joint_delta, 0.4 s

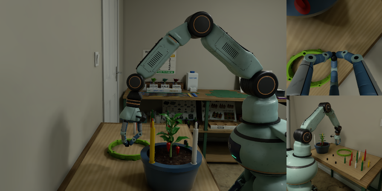R joints -8 36 95 16 33 -11, 543 116 874, 13 18 -97, 99 8 14, 12, tips 0 -14 145, 12 6 145, -12 7 146. Torso joints 272. Base. Camera 458 1079 1257, 2 -98 -19, -100 -3 2

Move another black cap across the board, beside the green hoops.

R595449603545507249488t500512494i484493491m516489490 B500500500
